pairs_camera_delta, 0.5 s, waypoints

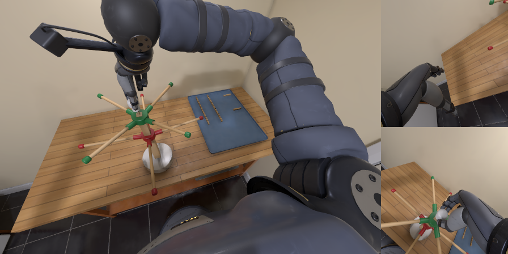R -166 -75 365, -11 69 72, -51 -66 56, 24, tips 16 25 125, 21 65 126, 4 64 126, -10 40 66, -22 39 60. L -519 132 243, 0 62 78, 42 71 -57, 96, tips 15 12 123, 21 -106 124, 4 -106 125, -13 -107 122, -28 -104 102. Base. Camera 627, 0 -62 -78

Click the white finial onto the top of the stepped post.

R: position x=+2 y=+5 z=+6 rotation rx=-0.8 ry=+0.6 rz=-0.5 grip=-15 thumb thumb_x=+0 thumb_y=+16 thumb_z=-4 index index_x=-1 index_y=-9 index_z=-2 middle middle_x=+0 middle_y=-6 middle_z=-3 ring ring_x=+0 ring_y=+0 ring_z=+0 little little_x=+0 little_y=+0 little_z=+0 | L: position x=+0 y=+0 z=+0 rotation rx=+0.0 ry=-0.1 rz=+0.1 | base forward=+0 left=+0 turn_left=+0.0
